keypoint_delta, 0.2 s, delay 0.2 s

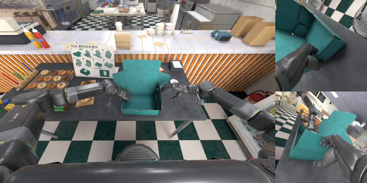R 204 516 377, -47 88 10, -81 -47 36, 70, tips 15 4 124, 21 89 125, 4 89 126, -12 90 122, -27 88 110. L -110 616 405, -17 93 32, -98 -20 6, 3, tips 15 -39 123, 18 -57 123, 4 -57 123, -12 -56 121, -27 -59 109. Base. Head -1 51. Camera 654, 0 78 62, 100 0 0

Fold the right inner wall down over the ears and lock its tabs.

R441543514499500531482488478t500500500i500500500m500500500r500500500l499503499 L499504500504501499495499499t504466482i502517493m501506497r500503499l500500500 B500500500 E501500
